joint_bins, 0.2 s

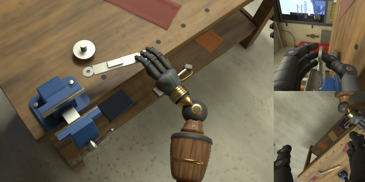R joints 113 -20 4 9 -115 -68, 667 7 441, 0 0 -100, 0 100 0, 126, tips 0 -75 145, 23 74 147, 0 74 147, -23 74 147. L joints 22 -7 75 -95 -50 83, 732 356 110, 66 74 7, 5 5 -100, 5, tips 0 13 143, 23 -11 147, 0 -10 147, -23 -9 147. Torso joints 764. Camera 209 341 1020, 41 2 -91, 13 -99 3

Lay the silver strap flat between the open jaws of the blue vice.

127 128 129 128 127 128 255 128 128 128 128 128 128 128 128 128 128 128 128 129 126 143 137 122 108 0 128 128 128 128 128 128 128 128 128 128 128 128 128
